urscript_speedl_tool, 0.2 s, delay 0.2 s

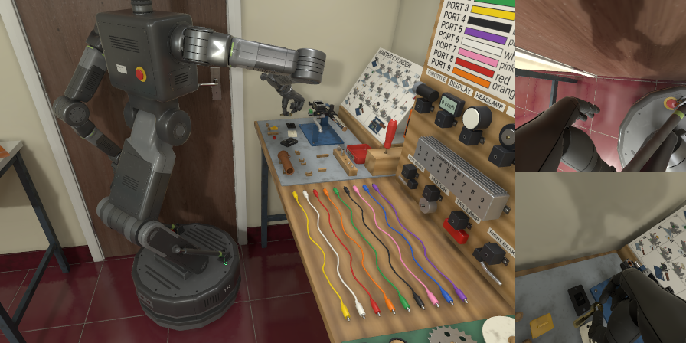R 146 585 1388, 0 100 0, 76 0 66, 5, tips 18 32 106, 18 60 108, 7 44 63, -10 41 56, -22 41 51. L -603 952 1264, 38 83 -41, 71 -54 -45, 96, tips 15 12 123, 21 -106 124, 4 -106 125, -13 -107 122, -28 -104 102. Base. Camera 1484, 0 54 84, 100 0 0

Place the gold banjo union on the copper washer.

speedl(in_tool([-0.048, 0.175, -0.083, 0.00, 0.00, 0.00]), a=5) # right
rq_move(255) # right
set_thumb([0.000, 0.000, 0.000]) # right
set_index([0.000, 0.000, 0.000]) # right
set_middle([0.000, 0.000, 0.000]) # right
set_ring([0.000, 0.000, 0.000]) # right
set_little([0.000, 0.000, 0.000]) # right
speedl(in_tool([0.000, 0.000, 0.000, 0.00, 0.00, 0.00]), a=5) # left
rq_move(0) # left
set_thumb([0.000, 0.000, 0.000]) # left
set_index([0.000, 0.000, 0.000]) # left
set_middle([0.000, 0.000, 0.000]) # left
set_ring([0.000, 0.000, 0.000]) # left
set_little([0.000, 0.000, 0.000]) # left
set_base([0.000, 0.000, 0.00])
